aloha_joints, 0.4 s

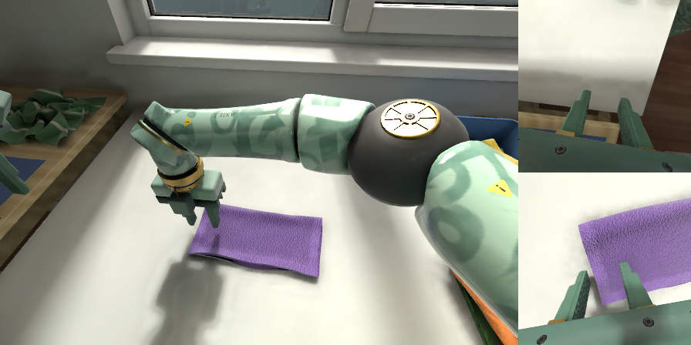R joints 111 -22 -109 58 -106 96 53, 495 147 39, -1 -9 -100, -8 -99 9, 39. L joints 136 82 -97 129 156 -132 4, 390 354 209, -1 0 -100, -100 7 1, 36. Torso joints 170. Base. Head 6 46. Camera 227 9 462, 69 7 -72, 10 -99 0
[2.374, 1.427, -1.687, 2.258, 2.724, -2.302, 0.064, 0.33, 1.933, -0.379, -1.904, 1.005, -1.842, 1.673, 0.917, 0.36, 0.170, 0.000, 0.000, 0.000, 0.101, 0.801]

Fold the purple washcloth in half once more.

[2.387, 1.424, -1.684, 2.251, 2.751, -2.325, 0.079, 0.33, 1.897, -0.389, -1.921, 0.985, -1.854, 1.647, 0.923, 0.36, 0.170, 0.000, 0.000, 0.000, 0.103, 0.800]
